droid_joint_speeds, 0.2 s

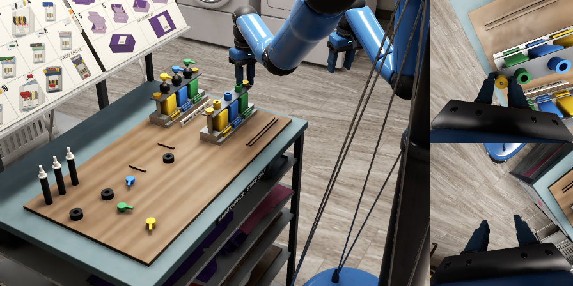R joints 28 -18 139 0 -112 0, 300 -337 165, 14 -8 -99, 48 88 -1, 53. L joints -37 38 59 0 -97 13, 537 -133 126, 0 0 -100, 42 91 0, 30. Torso joints 804. Base. Camera -419 1220 941, 53 -66 -54, -79 -61 -3

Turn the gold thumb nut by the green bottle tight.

[0.00, 0.00, 0.00, 0.00, 0.00, 0.00, 0.44, 0.00, 0.01, -0.04, 0.00, 0.01, 2.12, 0.68, 0.000, 0.000, 0.000, 0.00]
